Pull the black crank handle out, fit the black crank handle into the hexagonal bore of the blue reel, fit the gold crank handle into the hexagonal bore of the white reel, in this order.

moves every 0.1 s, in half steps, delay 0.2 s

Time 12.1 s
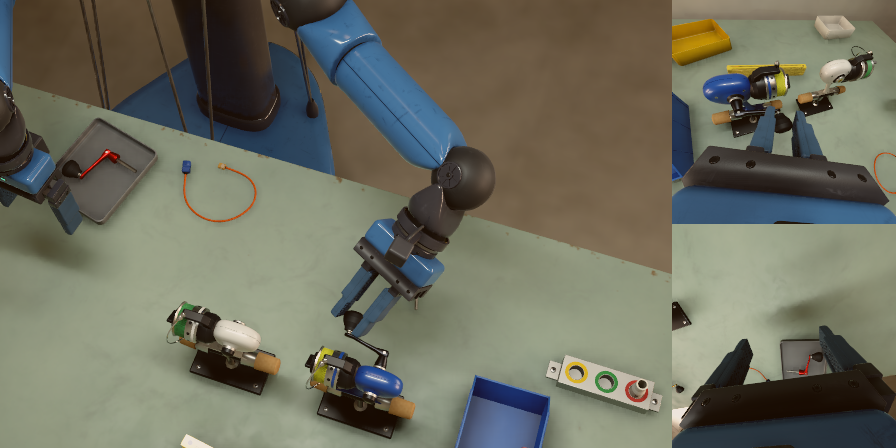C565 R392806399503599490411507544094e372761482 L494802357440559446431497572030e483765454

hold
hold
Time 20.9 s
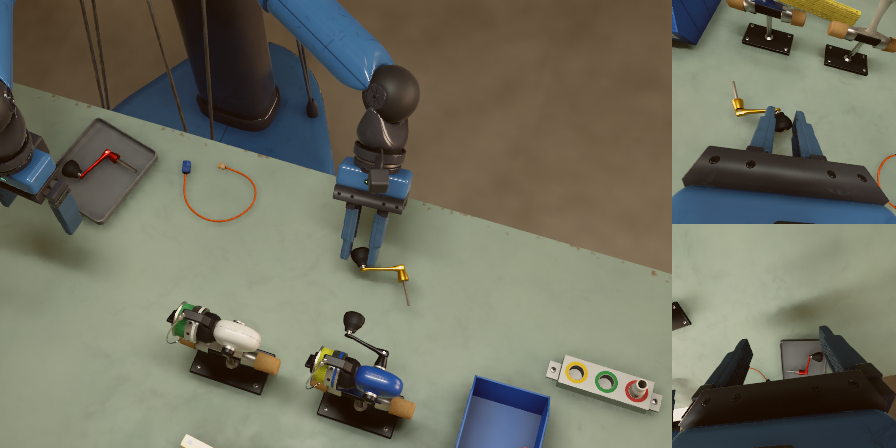C565 R392806399503599490411507544094e372761482 L496823387479570431404499529026e458772489

L416454486492532509500
L412454498492532509500
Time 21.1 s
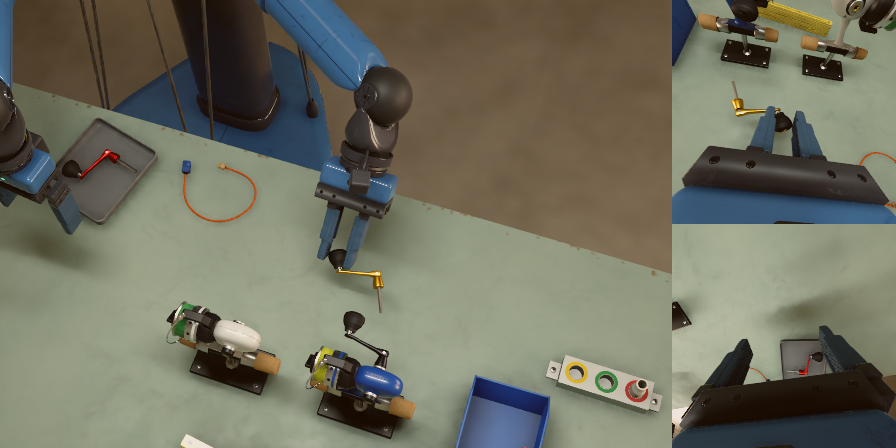C565 R392806399503599490411507544094e372761482 L487818385469567433408498540026e459772489

L411454511492532509500
L417456517492532509500
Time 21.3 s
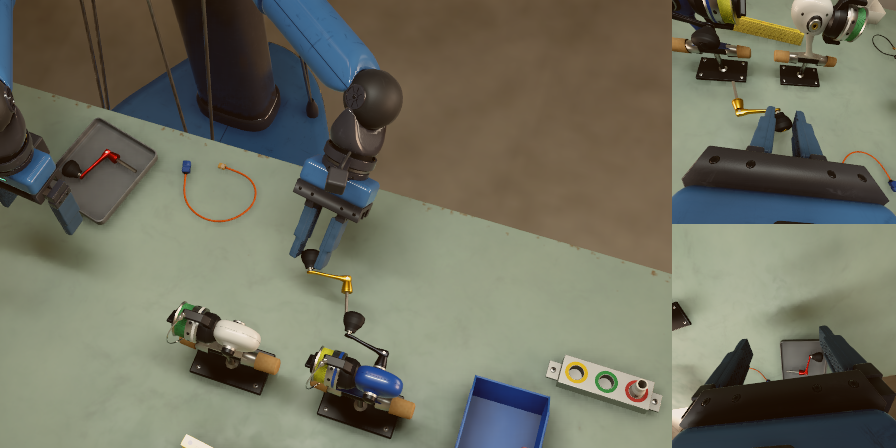C565 R392806399503599490411507544094e372761482 L478813383459564435414496551026e459772489

L425462514492530509500
L438470501493522507500
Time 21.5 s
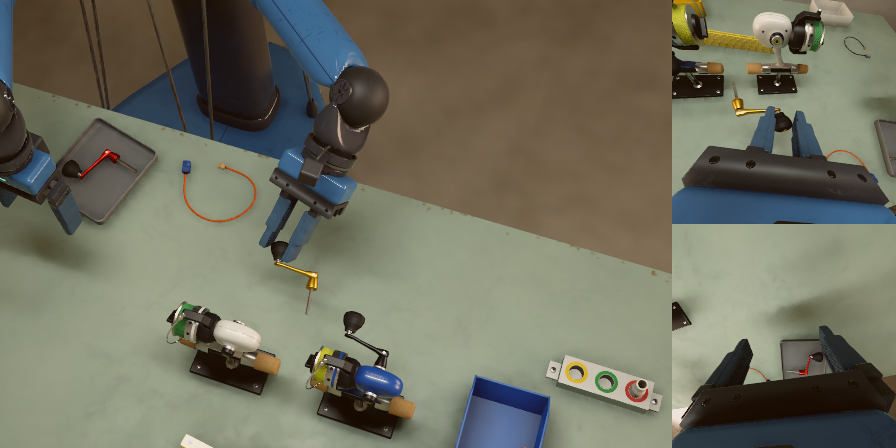C565 R392806399503599490411507544094e372761482 L468808385450561439421496561026e459772490

L452478487496512504500
L470486479
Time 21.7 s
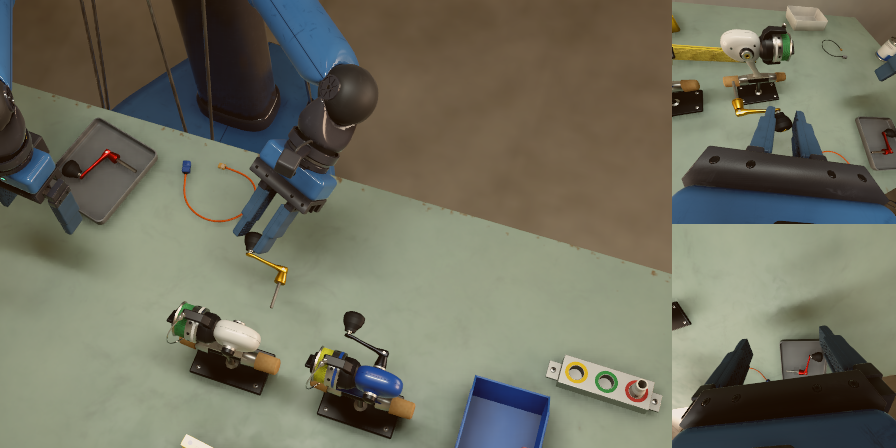C565 R392806399503599490411507544094e372761482 L460804386442558443428496569026e459772491

L486492480
L496496487
